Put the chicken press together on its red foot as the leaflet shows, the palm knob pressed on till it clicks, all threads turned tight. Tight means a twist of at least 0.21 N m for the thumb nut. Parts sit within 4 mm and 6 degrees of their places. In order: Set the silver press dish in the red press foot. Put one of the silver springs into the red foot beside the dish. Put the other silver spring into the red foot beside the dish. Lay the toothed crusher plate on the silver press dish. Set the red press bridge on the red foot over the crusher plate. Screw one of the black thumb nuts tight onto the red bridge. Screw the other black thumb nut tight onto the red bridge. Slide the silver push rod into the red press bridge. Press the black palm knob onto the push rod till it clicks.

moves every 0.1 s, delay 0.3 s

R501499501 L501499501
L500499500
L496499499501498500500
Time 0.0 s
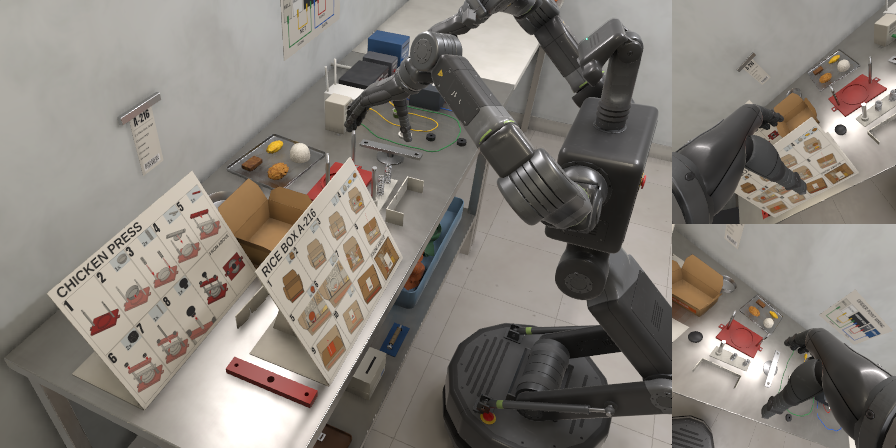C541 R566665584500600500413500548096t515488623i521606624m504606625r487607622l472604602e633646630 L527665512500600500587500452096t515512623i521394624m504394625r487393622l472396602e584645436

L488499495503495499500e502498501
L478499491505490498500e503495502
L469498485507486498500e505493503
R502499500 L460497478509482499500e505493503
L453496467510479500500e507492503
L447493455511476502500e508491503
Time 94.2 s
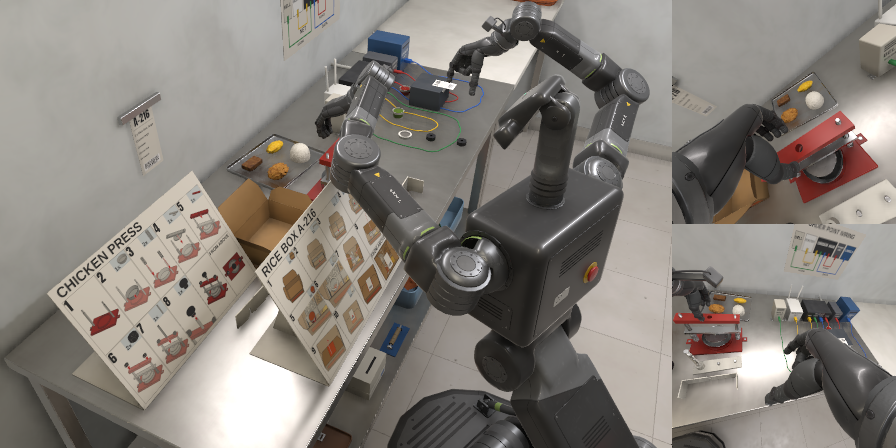C541 R586686604472594479448503585046t515504626i515587626m506544575r490540566l479539560e679678576 L505714589499600505587503451051t515486624i521421626m504421625r488420622l472419609e511677497

R509530521500521494500t500501500i500495500m500500499 L479464450506507498500
R508530520500521494500t501512499i502484498m500500497r500501498l500500498 L479464449506506498500e472493447
R508529519500520494500t500503500i501500500m500500499r500501500l501500500e492500504 L479464449506506497500e476494445
R508529519500520494500i500504500m500500501e491498504 L479464449506507497500
R508528520500520494500r500500501l500500501 L479464449506507498500
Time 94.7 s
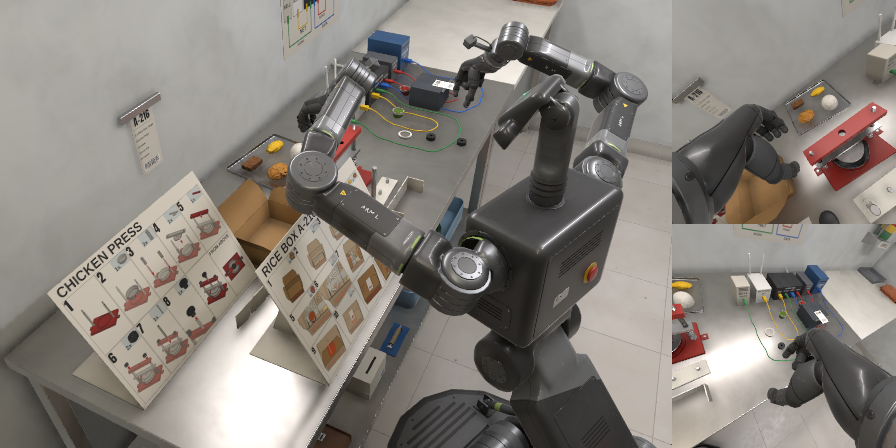C541 R591703616476596488483508598036t515510625i515579626m506544574r490540566l479539560e678681577 L494696565503599516581507442051t515486624i521421626m504421625r488420622l472419609e487671467

R508530521500521494500t500499500 L479464449505507498500
R508530520500521494500 L479465450505506498500
R508530521500520495500 L480465450506506498500
R508530521500520495500 L480466449506506498500
R508531521500521494500 L480465448506507498500
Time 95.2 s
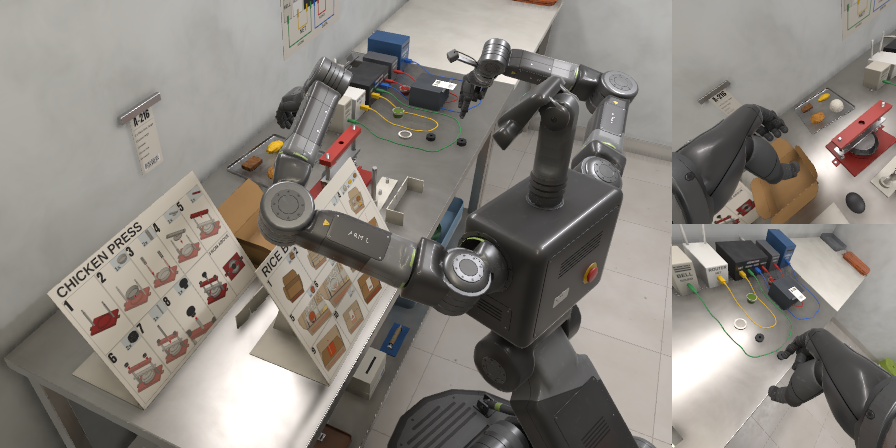C541 R594718626482598494517509598033t515514625i515579625m506544574r490540566l479539560e673681580 L485679542509596525575510434051t515486624i521421626m504421625r488420622l472419609e480671443

R508531521500521494500 L480465449506506498500e501501460
R508532522500520494500 L480466449506506498500
R509533523500520494500 L480466450505505499500
R509534524500520494500 L482471455503505499500
R509535524500520495500 L486477465
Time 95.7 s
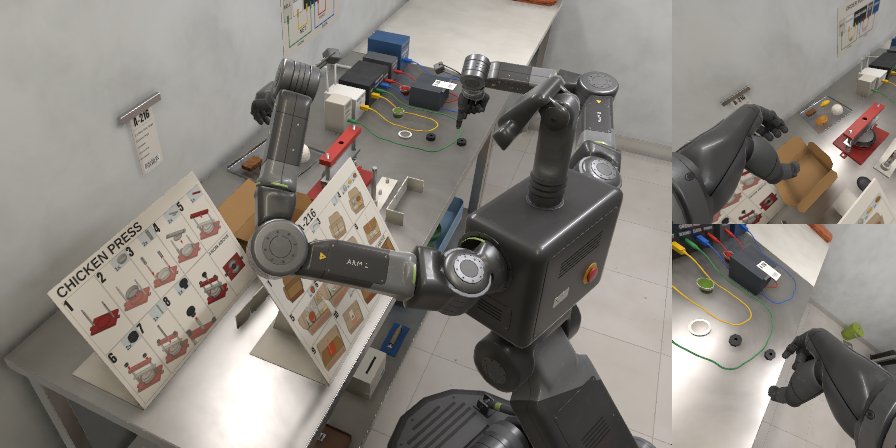C541 R598733637490599498549507587033t515514625i515579625m506544574r490540566l478539560e662684584 L475663519515593534568515429051t515486624i521421626m504421625r488420622l472419609e479673423

R508531522500518495500 L492486478
R507525517501514496500 L497493490500500500500
R505515511501509498500
R503507505
hold
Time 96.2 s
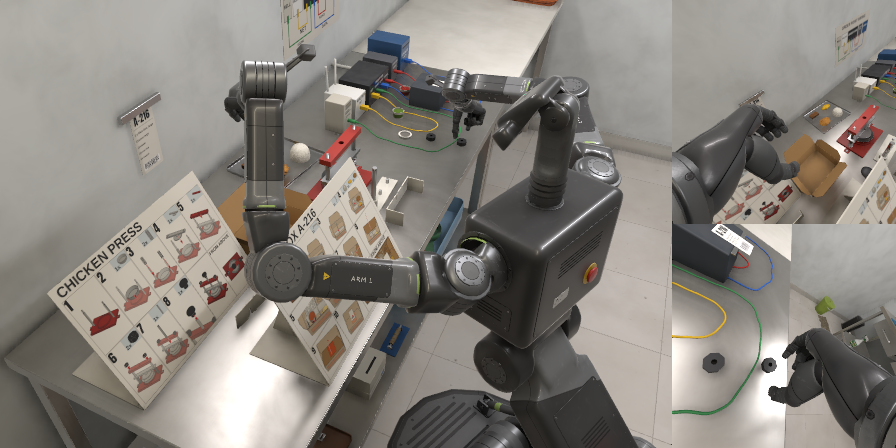C541 R602748647498600499572502569033t515514625i515579625m506544574r490540566l478539560e650689586 L469653503518591536565517426051t515486624i521421626m504421625r488420622l472419609e480673416

hold
L501499499
hold
hold
R501498499 L502499500
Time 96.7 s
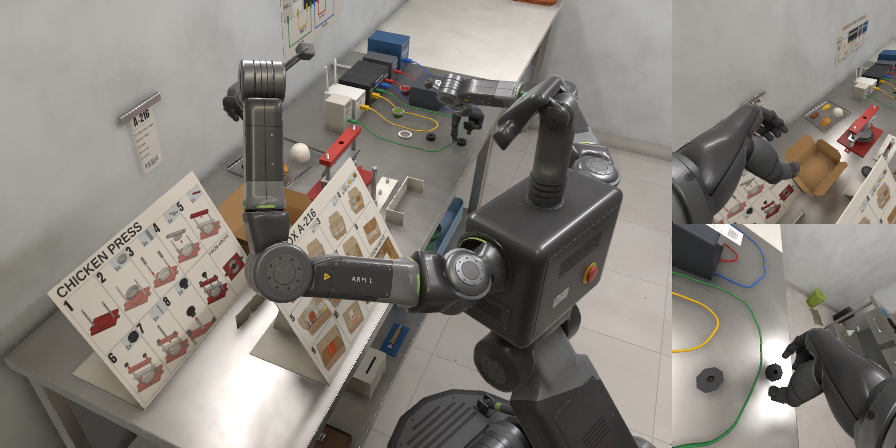C541 R603752650500600500578500563033t515514625i515579625m506544574r490540566l478539560e646691587 L468652502518591537565517426051t515486624i521421626m504421625r488420622l472419609e480673416

R501497498 L502499501
hold
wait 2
R502507500500500499500t500506500i500495500
R503514501
R503516501t500506500i500495500
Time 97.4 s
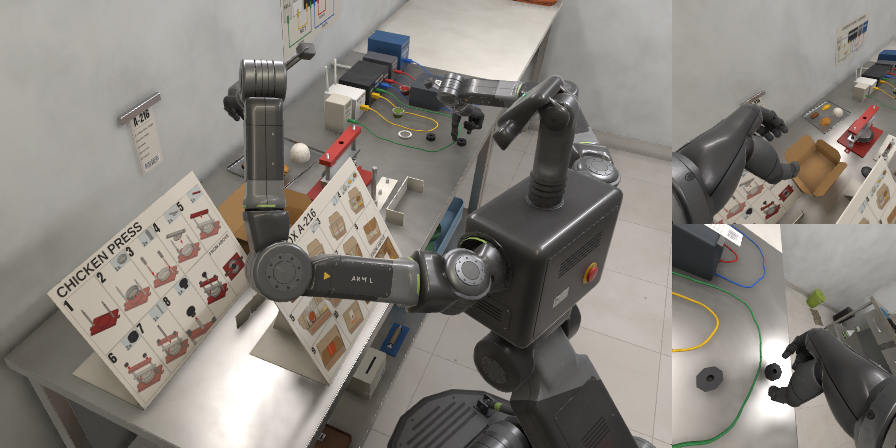C541 R603752650499600500578500563033t515514625i515579625m506544574r490540566l478539560e647691587 L469652503518591537565517426051t515486624i521421626m504421625r488420622l472419609e480673416

R501512501t500505500i500495500
R501507499t500504500i500495500
R501503499t500505500i500495500
R501500499t500505500i500495500
R500500499t500505500i500495500
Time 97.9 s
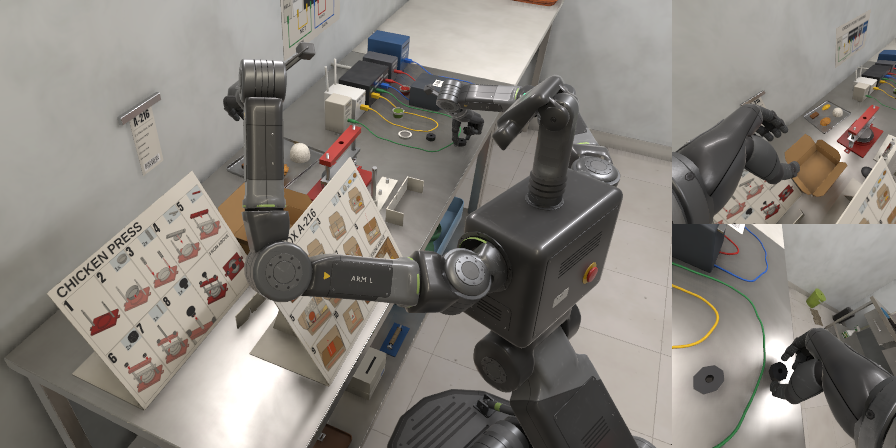C541 R604758651500600500578500563022t515521625i515573625m506544574r490540566l478539560e646693587 L469652503518591537565517426051t515486624i521421626m504421625r488420622l472419609e480673416

Rt500505500i500495500
Rt500503499i500498499
Rt500507498i500492498m500500498r500500499l501500499
Rt501512496i501487496m500500497r500500497l501500497
Rt501514496i502485496m500500497
Rt501514496m500500497r500500497l501500497
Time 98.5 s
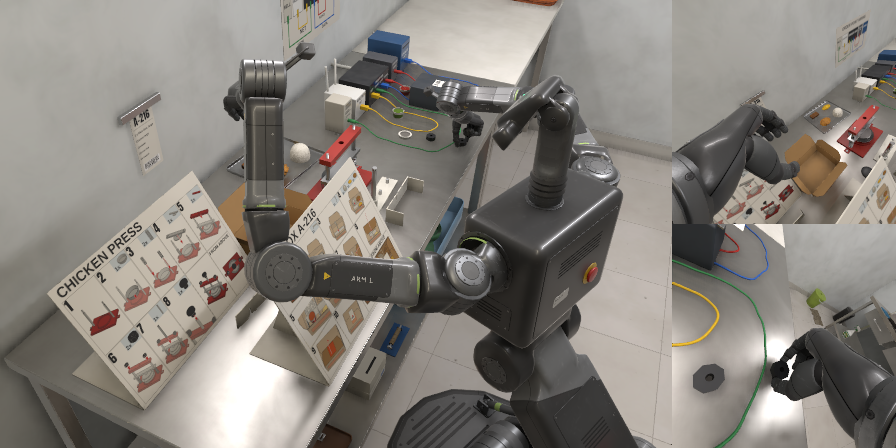C541 R604758651500600500578500563014t515527625i515568625m506544574r490540566l479539559e646694587 L469652503518591537565517426051t515486624i521421626m504421625r488420622l472419609e480673416

Rm500500497r500500497l501500498
R501495500500499500500m500500497l500500498
R501489500500498500500m500500497r500500497l500500498
R499484499500494500500
R495481496500488500500m500500497r500501497l500501498
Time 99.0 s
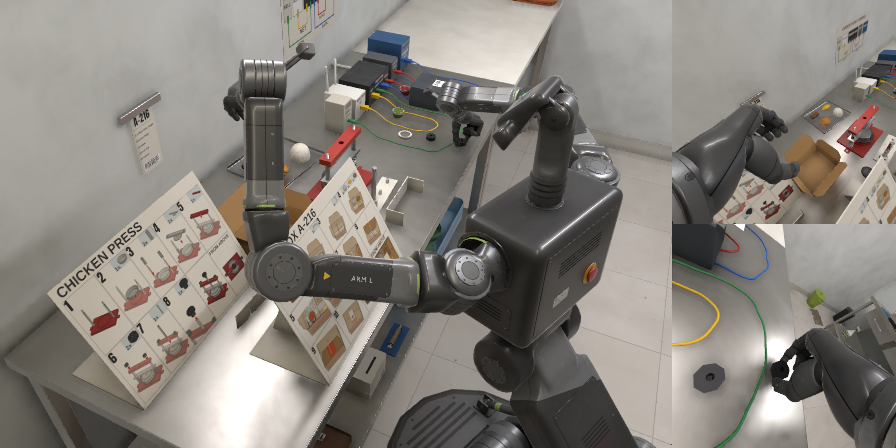C541 R604758651500600500578500563013t515528624i516567625m506544570r490540562l479539555e646694587 L469652503518591537565517426051t515486624i521421626m504421625r488420622l472419609e480673416

R491479493500483500500
R485474490500479500500m500500497r500501498l500501498
R480471488500478500500
R475468485500478501500m500501498r499501498l500501499
R472468482500479501500
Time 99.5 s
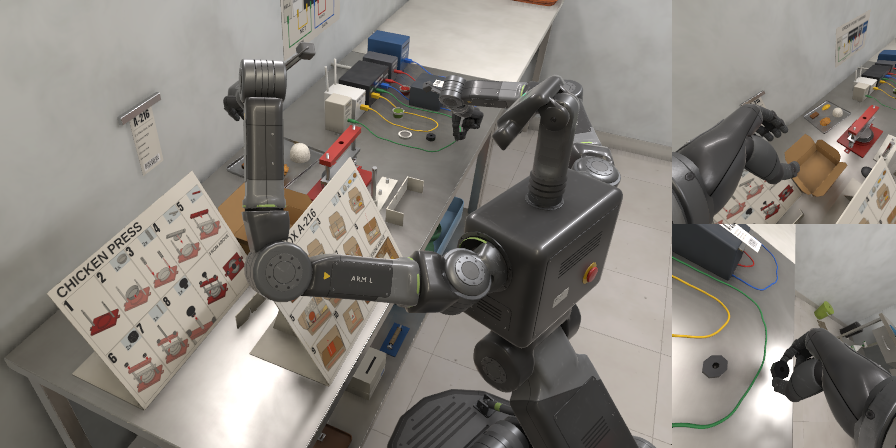C541 R602751649501600500566500575013t515528624i516567625m506544565r490541558l479540553e649690587 L469652503518591537565517426051t515486624i521421626m504421625r488420622l472419609e480673416

R471469480500479500500
R468469478500478500500e498483498
R465469477500478500500e495484498
R464470476500478500500
R463472474499478500500
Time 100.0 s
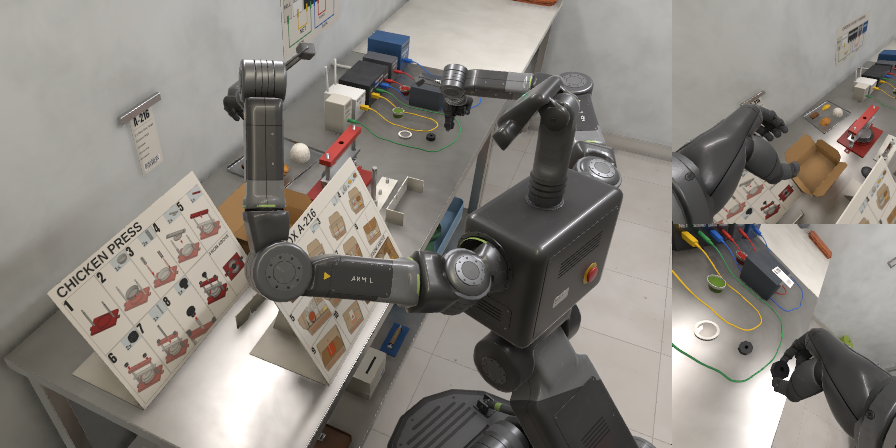C541 R587735641500600500532500595013t515528624i516567625m506545563r490542556l478541551e653683585 L469652503518591537565517426051t515486624i521421626m504421625r488420622l472419609e480673416

R461473472499478501500
R460475471500479501500
R458477470500479501500
R458479469500478500500
R457480468500478500500
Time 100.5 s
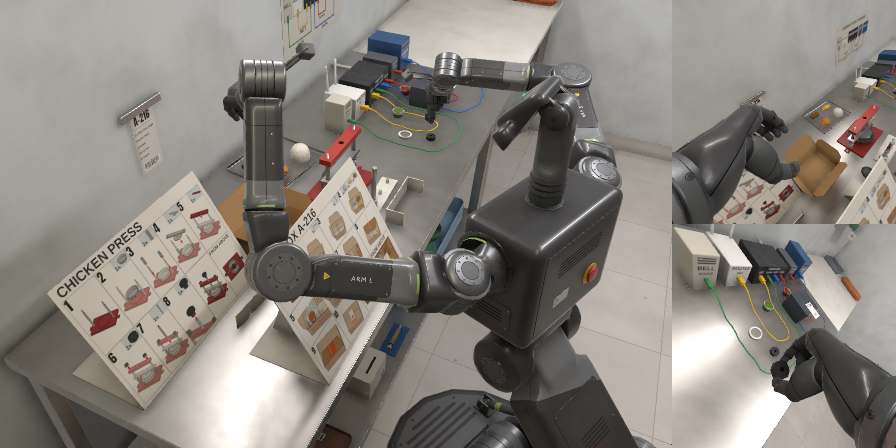C541 R569723628500600500497500600013t515528624i516567625m506545563r490542556l478541551e648677585 L469652503518591537565517426051t515486624i521421626m504421625r488420622l472419609e480673416

R456482467500478500500
R455484466500478501500
R455486465500478501500e473492496
R455488465500479501500e470493495
R455490465500479500500e468495494
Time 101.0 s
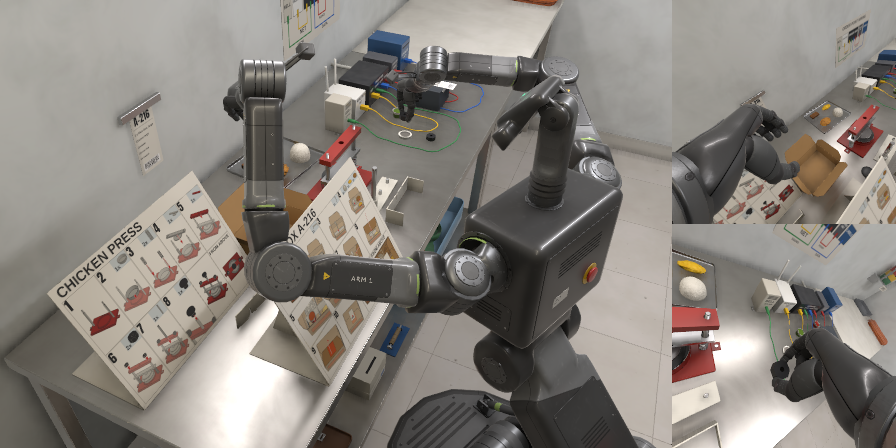C541 R550715615501600500465500594013t515528624i516567625m506545563r490542556l478541551e639674584 L469652503518591537565517426051t515486624i521421626m504421625r488420622l472419609e480673416

R455493464500478500500e469497493
R455494464500478500500
R456495464500478501500
R457498465500479501500
R459500465499478501500
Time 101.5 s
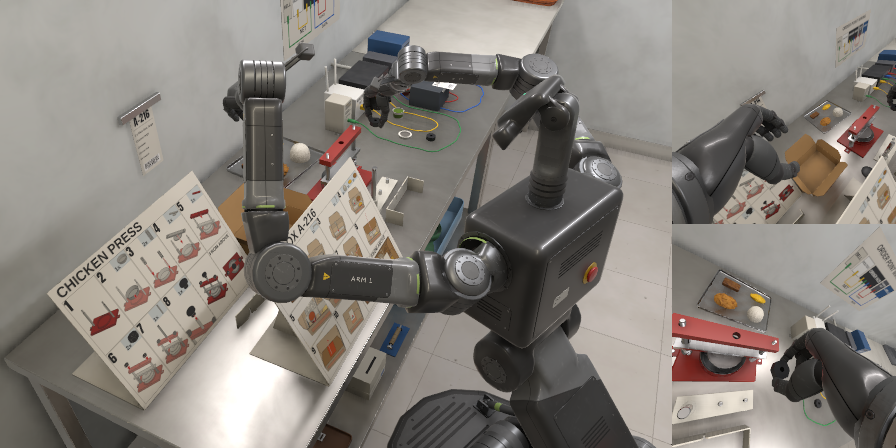C541 R528710598501600500434500576013t515528624i516567625m506545563r490542556l478541551e625671582 L468652502518591537565517426051t515486624i521421626m504421625r488420622l472419609e480673416

R461502467500478501500
R463503469500478501500
R467505472500479501500
R474505477500480501500
R483505484500482501500
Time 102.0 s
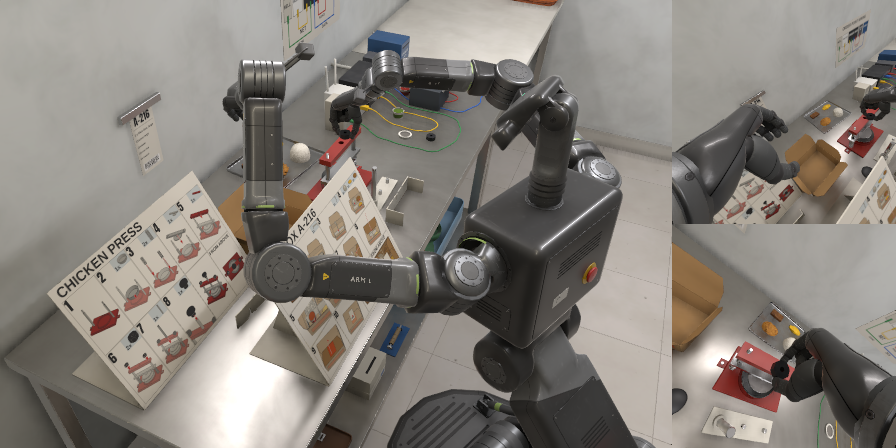C541 R506711581500600500410500544013t515528624i516567625m506545563r490542556l478541551e606674576 L468652502518591537565517426051t515486624i521421626m504421625r488420622l472419609e480673416

R491505491500486501500
R498506497
R501505499
hold
R501501500500500500500
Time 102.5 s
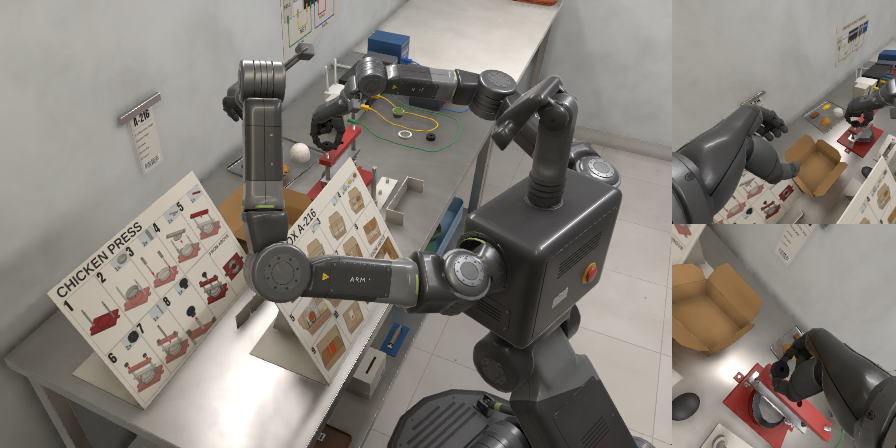C541 R498713574500600500402500521013t515528624i516567625m506545563r490542556l478541551e600677573 L468652502518591537565517426051t515486624i521421626m504421625r488420622l472419609e480673416

hold
hold
hold
hold
R503498500
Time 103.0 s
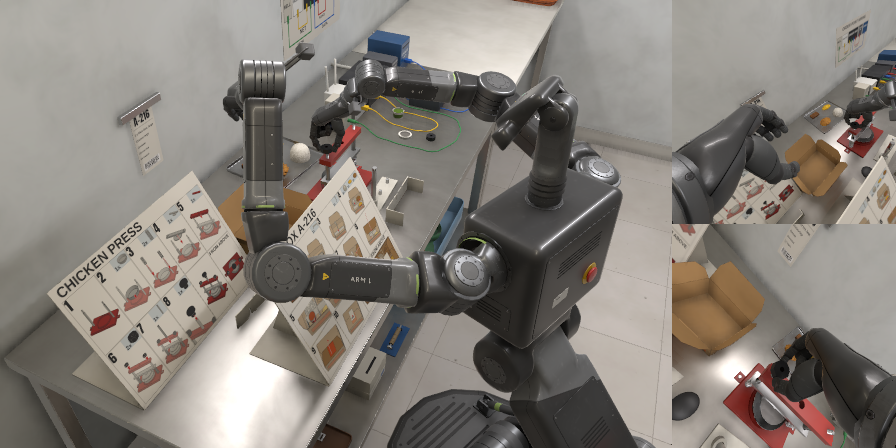C541 R497715574500600500402500520013t515528624i516567625m506545563r490542556l478541551e599679573 L468652502518591537565517426051t515486624i521421626m504421625r488420622l472419609e480673416

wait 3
R503498502
R503498503499500500500
R503500503
R502502502
R502503500
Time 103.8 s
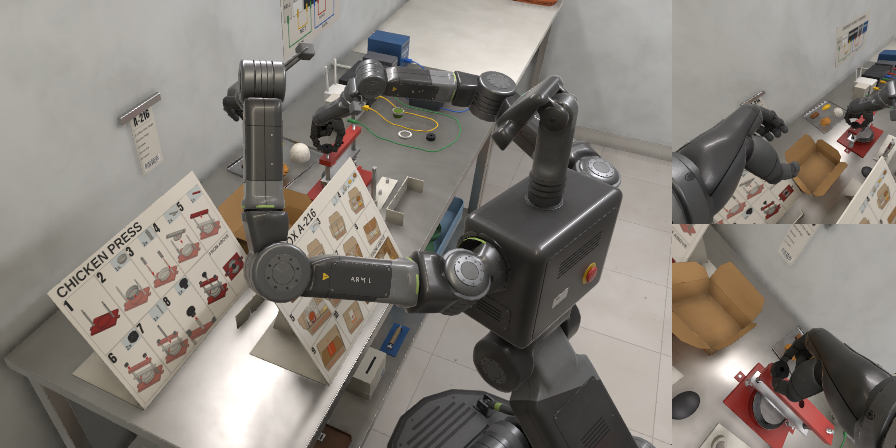C541 R498715574500600500402500520013t515528624i516567625m506545563r490542556l478541551e600679573 L468652502518591537565517426051t515486624i521421626m504421625r488420622l472419609e480673416

hold
hold
hold
R502498500500500501500
R501499500
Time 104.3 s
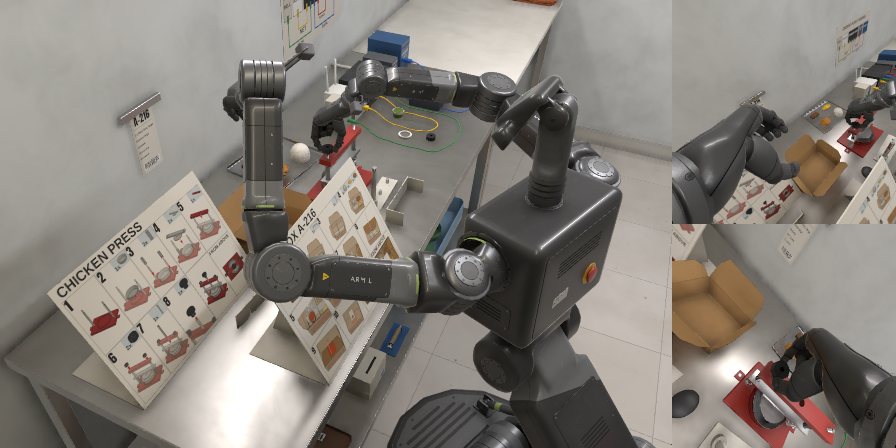C541 R498716574500600499402500520013t515528624i516567625m506545563r490542556l478541551e600679574 L468652502518591537565517426051t515486624i521421626m504421625r488420622l472419609e480673416

R501500500501500502500
R501503500
R502504500
R502505500
R502505500
hold
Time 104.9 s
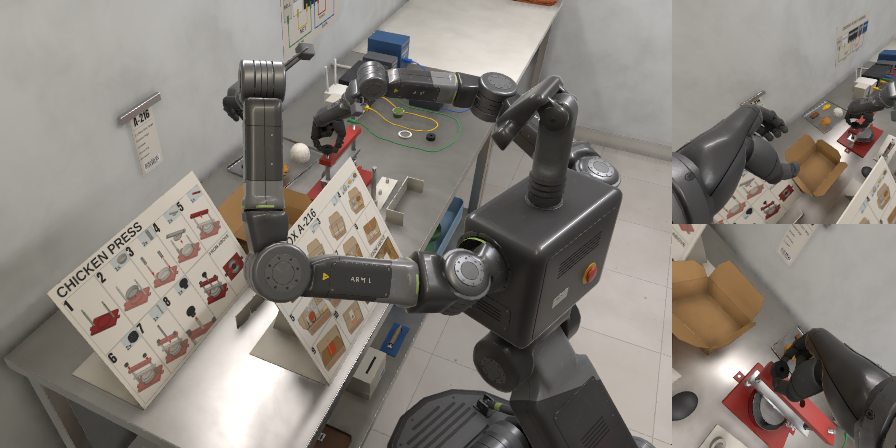C541 R498716575498600500402498520013t515528624i516567625m506545563r490542556l478541551e601680574 L468652502518591537565517426051t515486624i521421626m504421625r488420622l472419609e480673416

hold
hold
R501499499499500499500t501510498i501489497r500501500
R501499498499500498500t500503499i500496499
R502499498t500499500i500501500r500499500
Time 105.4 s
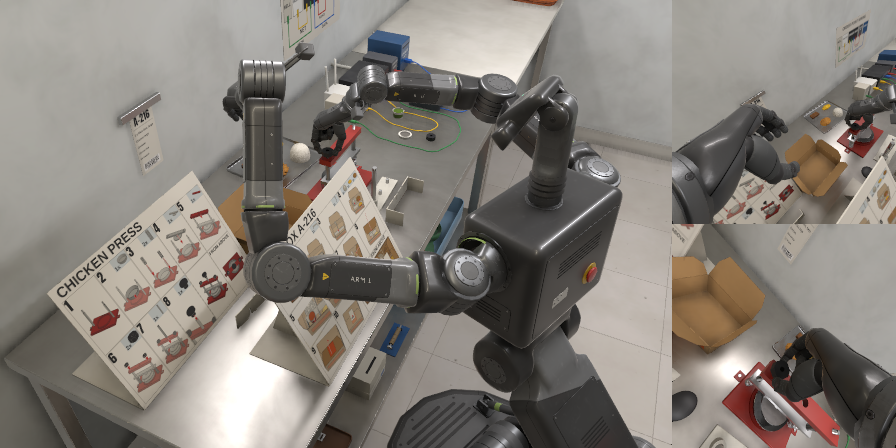C541 R498718575498600500402498520013t515528624i515567625m506545563r490542556l478541551e601681575 L468652502518591537565517426051t515486624i521421626m504421625r488420622l472419609e480673416

R505499498500500499500t500499500r500499500
R507499498t501498500i501501500
R509499499t501497500i501501500
R511499504t500493500i500503500m500500502r500500501l500499501
R514499509t500493500i500504499m500499505r500499502l500499504
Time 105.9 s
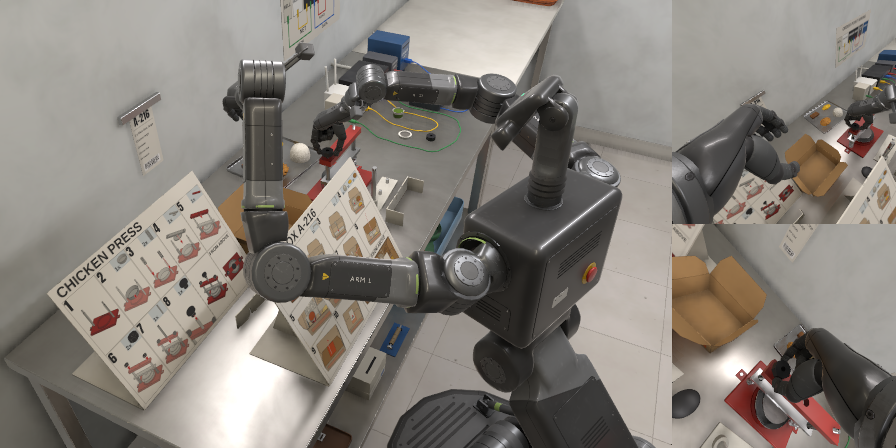C541 R499718574500600499402500520016t514527624i515571626m506545563r490541556l478541551e601680574 L468652503518591537565517426051t515486624i521421626m504421625r488420622l472419609e480673416

R517499510t500494500m500500506r500499506l500499503
R520499508m500500506r500499504l501499506
R520499501i500495500m500500505r500500503
R518499494i501492500m500499505r500500502l501499504
R513499486i501490500r500500502l500500502
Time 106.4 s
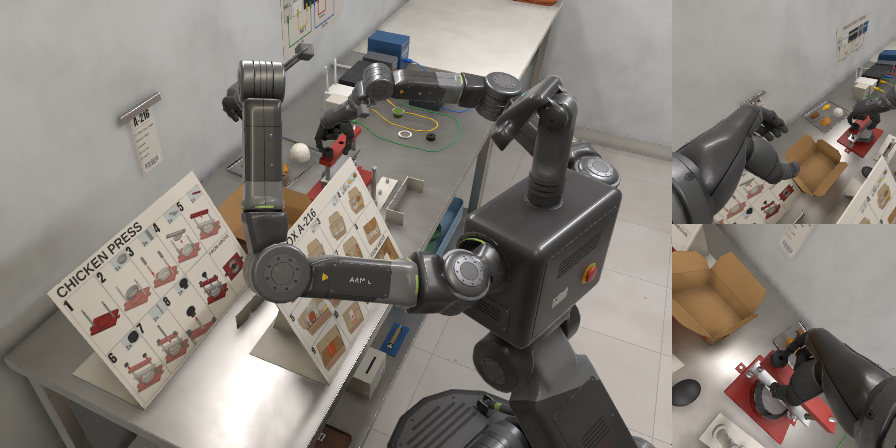C541 R504718577500600500402500520031t515518624i515584625m506545569r490540561l478540555e606681578 L468652502518591537565517426051t515486624i521421626m504421625r488420622l472419609e480673416

R508499480i503489500r500500502
R500499477i503489500r500500502
R493500477i503495500r500500502
R486501485i501501501
R483501493i501504501
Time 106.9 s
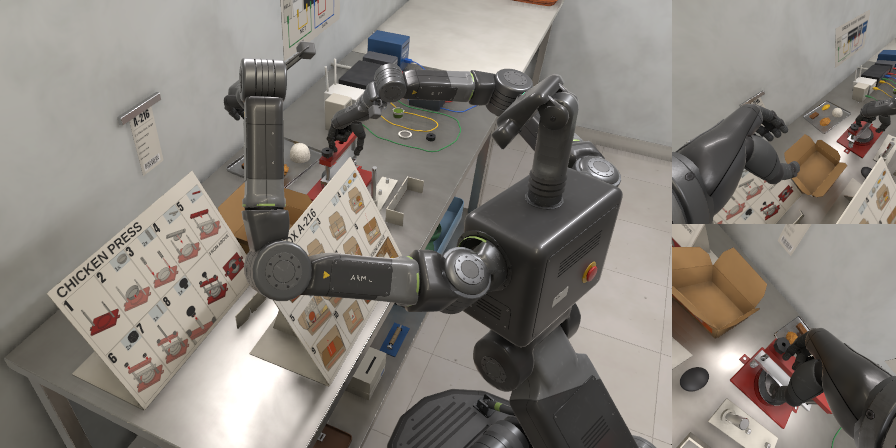C541 R510718574500600500402500522025t515518624i514572625m506543574r490540564l478539559e611680580 L469652503518591536565517426051t515486624i521421626m504421625r488420622l472419609e480673416

R484500502i499505500
R487499509i499508500
R491498513i498506500
R496498517i498507501
R503499519
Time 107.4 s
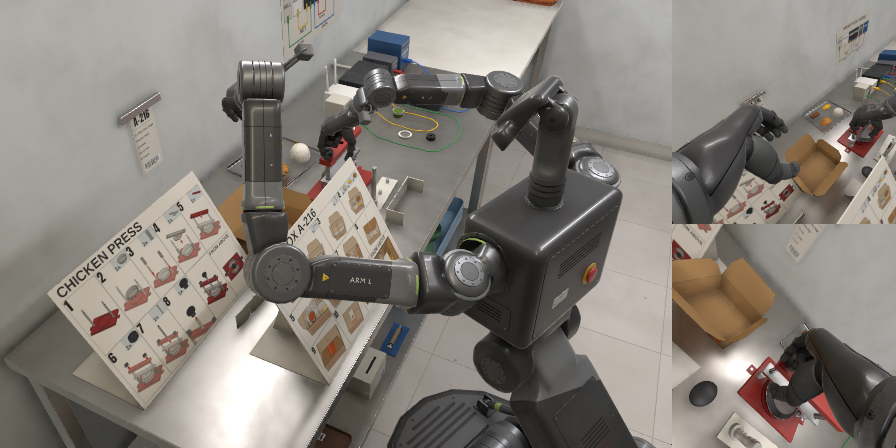C541 R503719569500600499402501520025t515518624i517572625m506544574r490540566l478539560e605680577 L468653502518591537565517426051t515486624i521421626m504421625r488420622l472419609e480673416

R509499518i498501500
R515499514
R518498506i499497500
R519498498i500495500
R517498492
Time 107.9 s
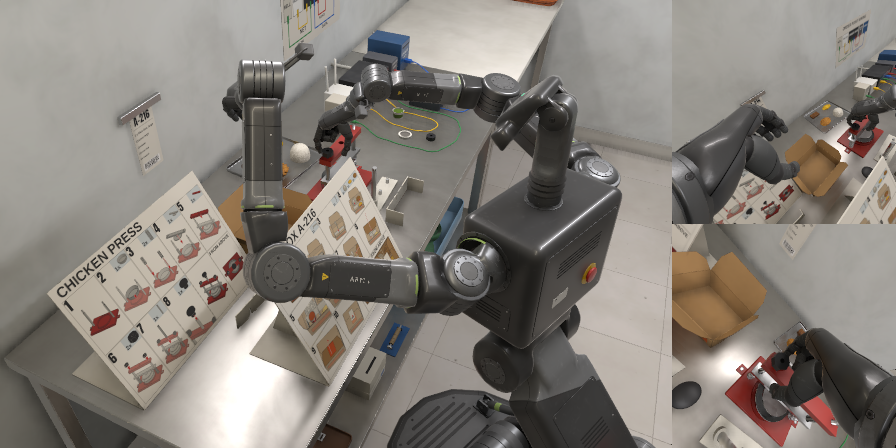C541 R502719576500600499402500520029t515518624i514581626m506544574r490540566l478539560e604681576 L468652503518591537565517426051t515486624i521421626m504421625r488420622l472419609e480673416

R513499486i502493500
R508499481i502492499
R500499477i502492499
R492499477i502496500
R485500484i502501501
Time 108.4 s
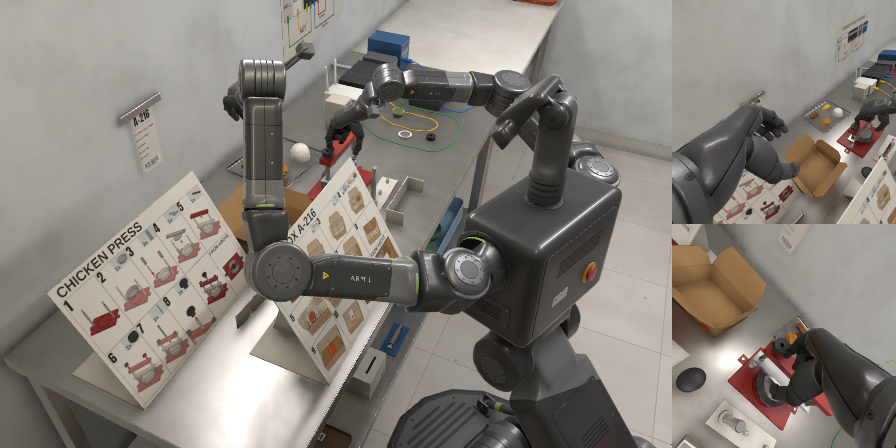C541 R509719576500600500402500522029t515517624i513579626m506544574r490540566l478539560e611681580 L469652503518591536565517426051t515486624i521421626m504421625r488420622l472419609e480673416

R482501492i501504501
R483501501i500506501
R486499508i499507500
R491498514i499507500
R496498518i498507500
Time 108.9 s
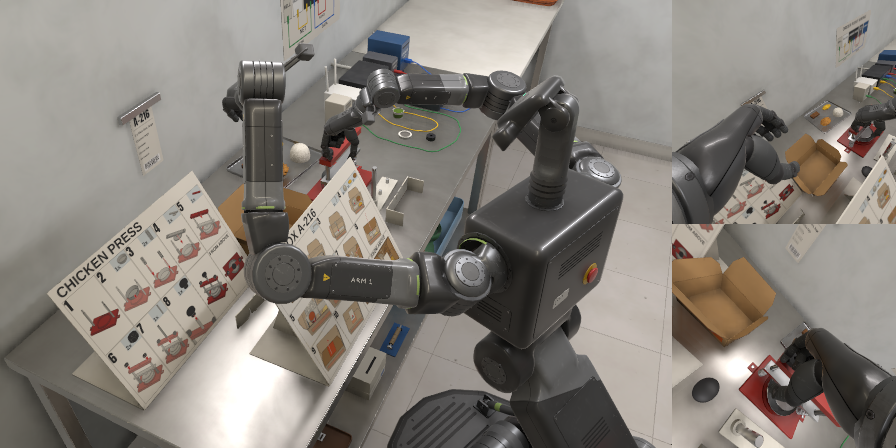C541 R504719568500600499402500520024t515518624i517570625m506544574r490540566l478539560e606680577 L468652502518591537565517426051t515486624i521421626m504421625r488420622l472419609e480673416

R503499519i498505500
R509499518
R515499513i499498500
R518498506
R519499498i500495500
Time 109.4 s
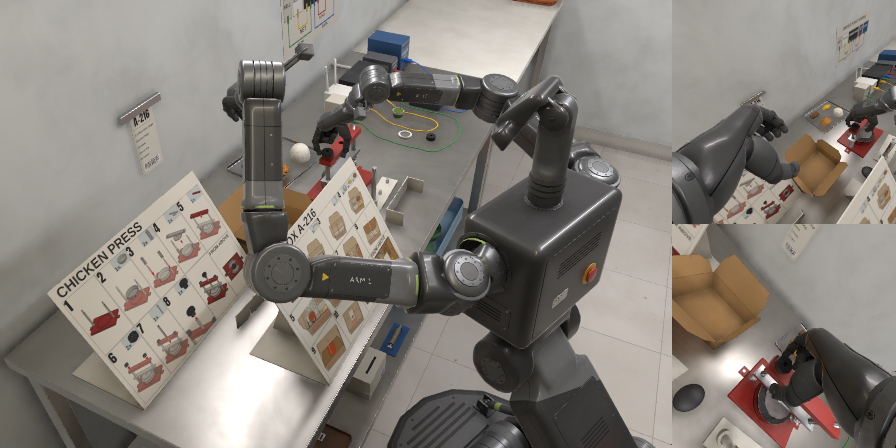C541 R501719574500600499402500520030t515518624i515581625m506544574r490540566l478539560e603681576 L468652502518591537565517426051t515486624i521421626m504421625r488420622l472419609e480673416

R517499492i500494500e512494505
R513499486i501492500e509494503
R507499481i502491500
R500499477i503491500
R492500477
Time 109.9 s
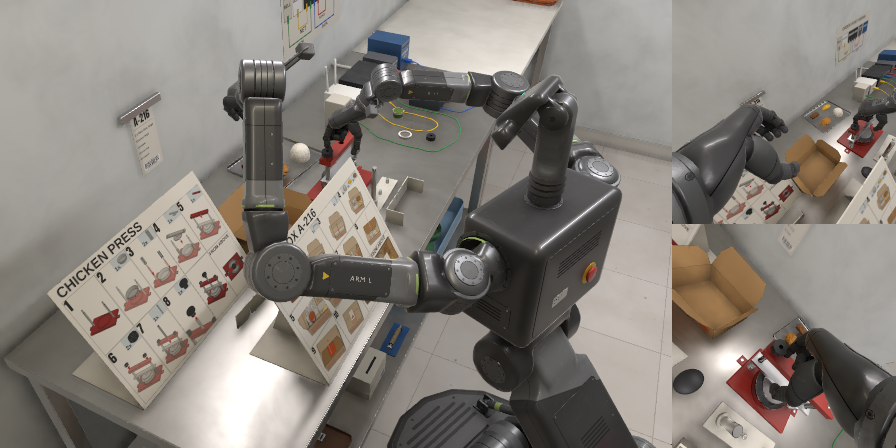C541 R508719577500600500402500521030t515517624i513582625m506544574r490540566l478539560e610681579 L468652503518591537565517426051t515486624i521421626m504421625r488420622l472419609e480673416

R486500484
R482501492i501505501
R483501501i500507501
R485500508i499509501
R491499514i499509501
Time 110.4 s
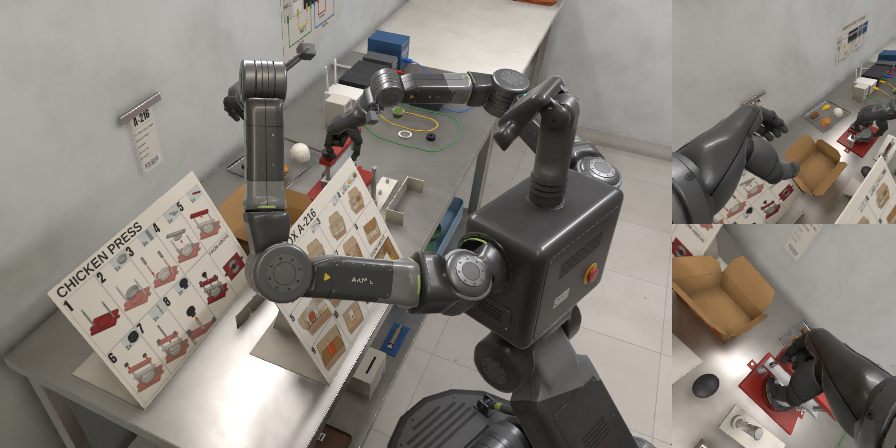C541 R507718569500600500402500520023t515517624i516568625m506543574r490540566l478539560e609679578 L469652502518591537565517426051t515486624i521421626m504421625r488420622l472419609e480673416

R496499518i498508500
R503499519i498505500
R509499518
R514499512i499498500
R517499505i499497500
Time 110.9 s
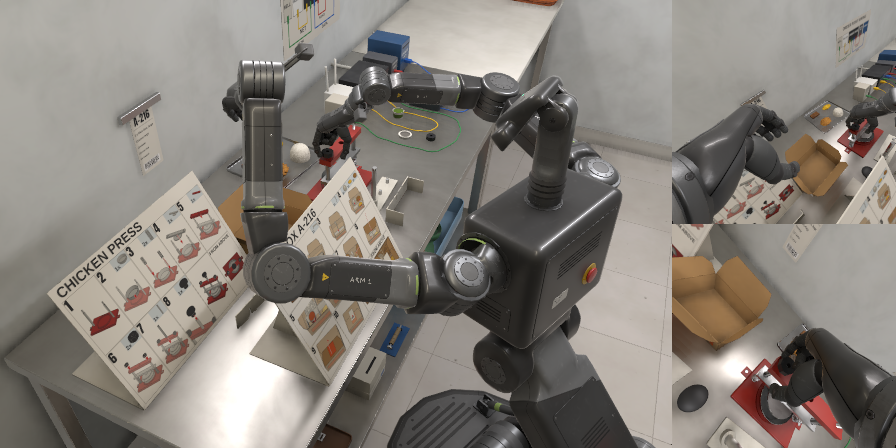C541 R501719573500600499402500520029t515518624i516580626m506544574r490540566l478539560e603680576 L468652502518591537565517426051t515486624i521421626m504421625r488420622l472419609e480673416

R518499498i500495500
R517498492i500494500
R513498486i502492499
R508498481i502490499
R500499477i503491499
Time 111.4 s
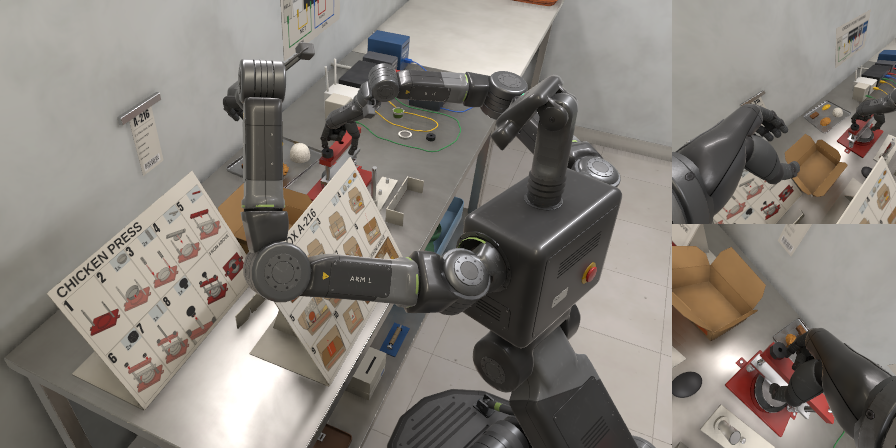C541 R507719577500600500402500521031t515517624i513583626m506544574r490540566l478539560e608681579 L468652503518591537565517426051t515486624i521421626m504421625r488420622l472419609e480673416

R492500477i502496500
R486501484
R482501492i501504501
R483501502i500506501
R486499508i500507501
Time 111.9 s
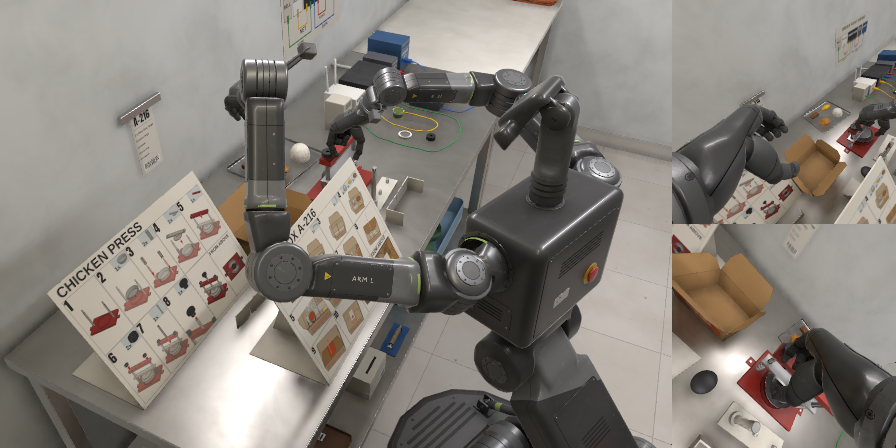C541 R508718570500600500402500521024t515517624i516569624m506543574r490540566l478539560e610680579 L469652502517591537565517426051t515486624i521421626m504421625r488420622l472419609e480673416

R491499514i499507501
R495499516i498507501
R499499514i498506500
Ri498502500
hold
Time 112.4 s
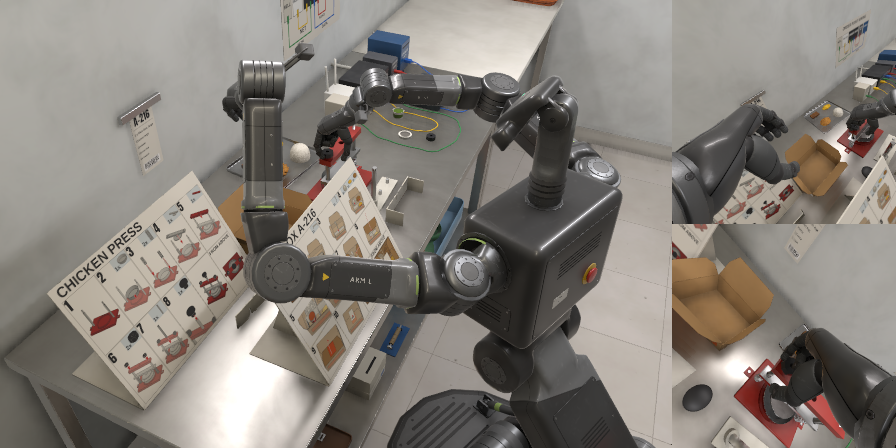C541 R501719571500600499402500519027t515518624i517576626m506544574r490540566l478539560e603680576 L468652502518591537565517426051t515486624i521421626m504421625r488420622l472419609e480673416

Ri500497500
hold
Ri500496499
Ri500496499
Ri500495499
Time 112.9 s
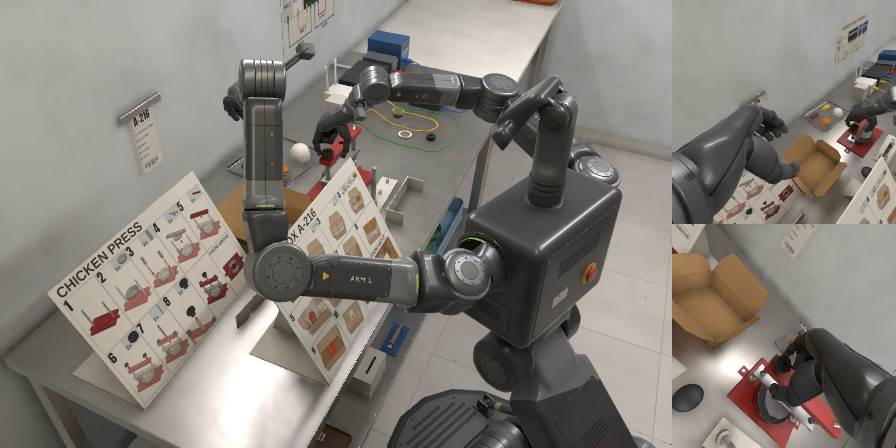C541 R501719574500600499402500520029t515518624i515580626m506544574r490540566l478539560e603681576 L468652503518591537565517426051t515486624i521421626m504421625r488420622l472419609e480673416

R502498499i501495500
hold
Ri501495500
hold
Ri501494500
R504498502
R507499507i501493499
R512499510
R517499509i500492499
R521499504
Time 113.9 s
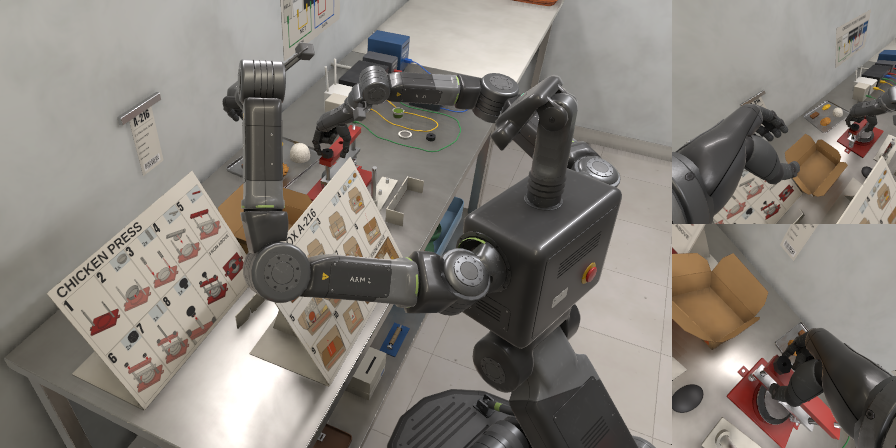C541 R501719574500600499402500520028t515517624i515578626m506544574r490540566l478539560e603681576 L468652502518591537565517426051t515486624i521421626m504421625r488420622l472419609e480673416

R521499496i501489499
R517499488i502488499
R510499481i502489499
R503499479
R496500479i501499500
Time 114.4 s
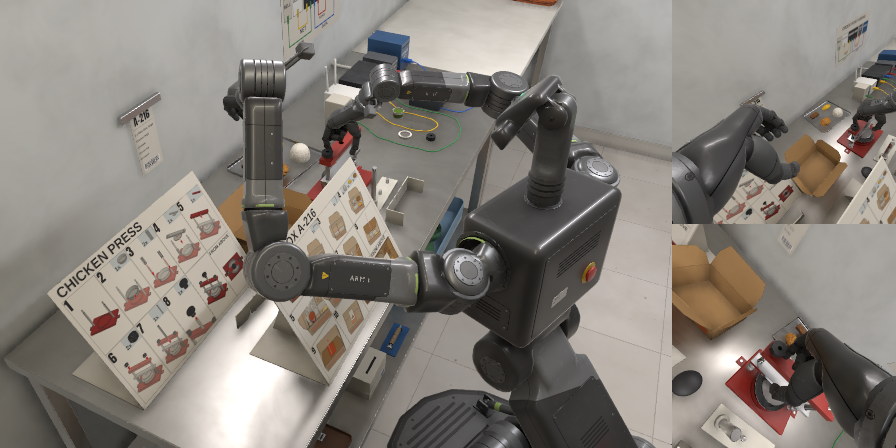C541 R508719577500600500402500521028t515517624i514577625m506544574r490540566l478539560e609681579 L469652503518591536565517426051t515486624i521421626m504421625r488420622l472419609e480673416

R490500485i500504501
R486500491i500507501
R485500499i499507501
R486499505i499508501
R488499511i499509501
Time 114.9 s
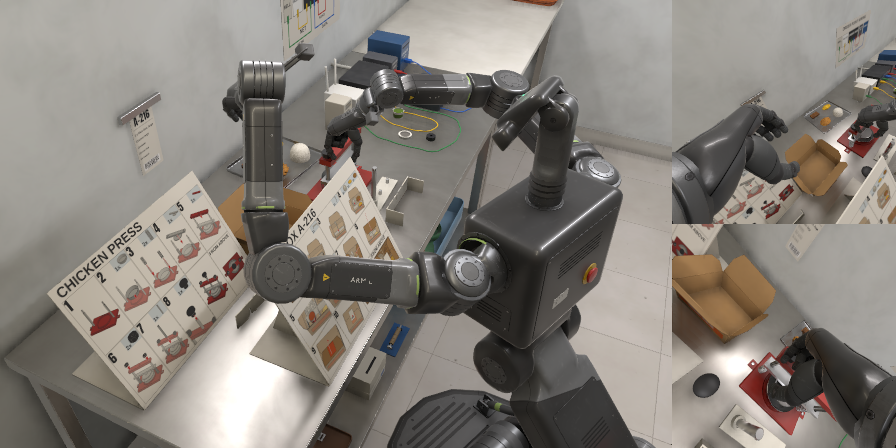C541 R507719569500600500402500520024t515518624i516569625m506544574r490540566l478539560e609680579 L468652502518591537565517426051t515486624i521421626m504421625r488420622l472419609e480673416

R493499516i499508500
R499499519i498507500
R506499519
R512499515i499500500
R517499509i500497500
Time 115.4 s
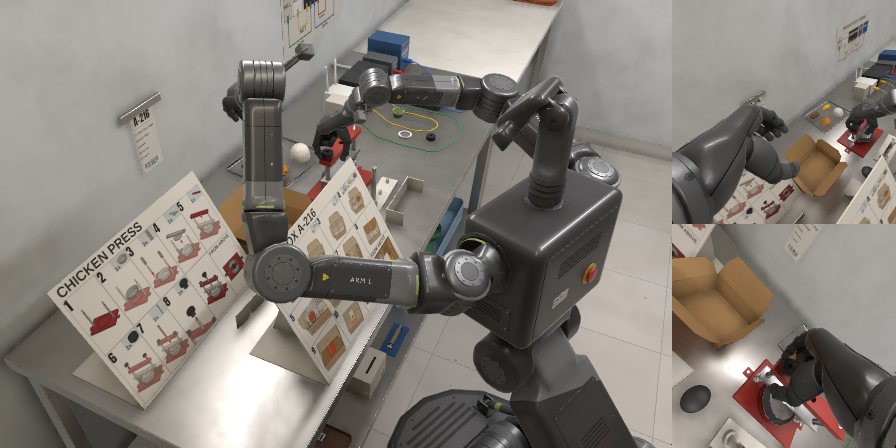C541 R500719572500600499402501520028t515518624i516579626m506544574r490540566l478539560e602681576 L468652502518591537565517426051t515486624i521421626m504421625r488420622l472419609e480673416

R519499501i501496500
R518499495i501494500
R515499489i501491500
R511499482i502490500
R504498478i503489499
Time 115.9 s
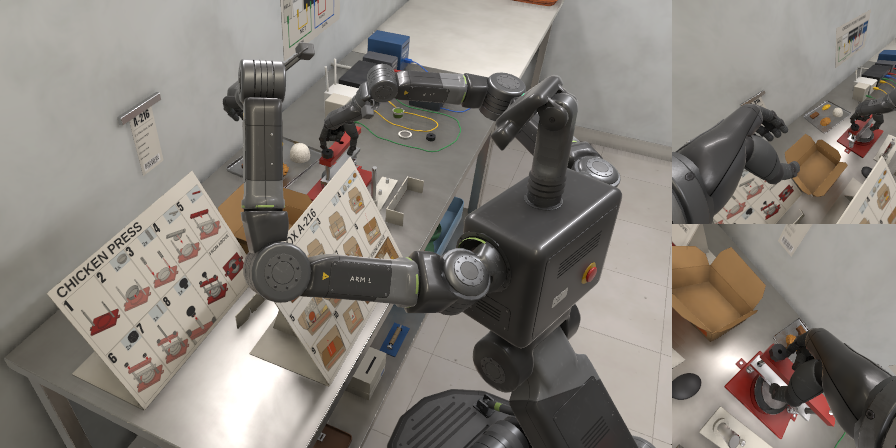C541 R506719577500600500402500520031t515517624i513583625m506544574r490540566l478539560e607682578 L468652503518591537565517426051t515486624i521421626m504421625r488420622l472419609e480673416

R496499475i503491499
R488500480
R484501487i501503501
R483501497i500505501
R485500505i500506501
